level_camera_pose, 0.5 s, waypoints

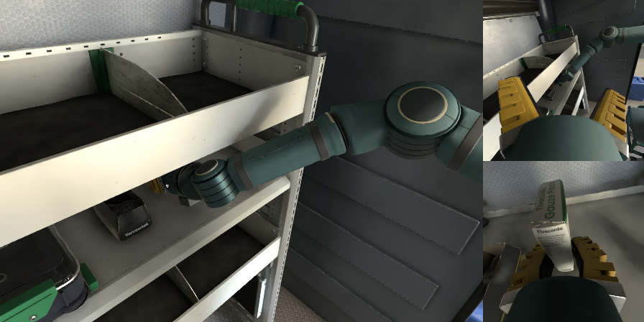R -156 410 559, -66 41 63, 69 0 72, 25. L -125 122 67, 31 7 95, 86 42 -31, 87. Camera 1261, 3 54 84, 100 -5 0
R461603390434541563569500572025 L469530267531507595586542469087

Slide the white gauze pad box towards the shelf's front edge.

R479602384435541564570500571020
